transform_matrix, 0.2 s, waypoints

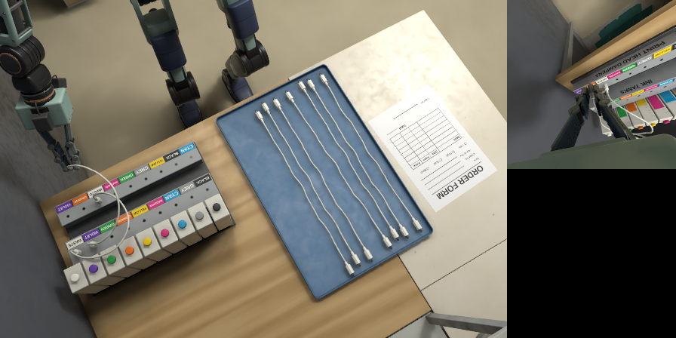R 364 -474 127, 51 -18 -84, 30 95 -2, 12. Base. Camera 827 -225 1160, -23 12 -96, 45 89 0
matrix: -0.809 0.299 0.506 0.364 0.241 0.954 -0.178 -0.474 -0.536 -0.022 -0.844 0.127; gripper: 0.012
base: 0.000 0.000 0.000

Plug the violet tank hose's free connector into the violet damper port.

matrix: -0.752 0.202 0.628 0.386 0.155 0.979 -0.129 -0.519 -0.641 0.001 -0.768 0.107; gripper: 0.000
